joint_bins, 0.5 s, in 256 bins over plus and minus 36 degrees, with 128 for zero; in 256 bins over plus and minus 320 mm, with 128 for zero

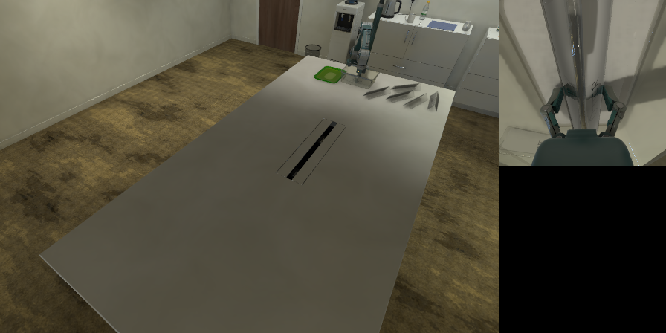R joints 23 33 76 0 71 111, 554 -231 16, 0 0 -100, -72 70 0, 57. Base. Camera 2505 -1370 1044, -72 11 -68, 15 99 0

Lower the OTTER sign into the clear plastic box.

128 128 129 127 127 129 251 128 128 128
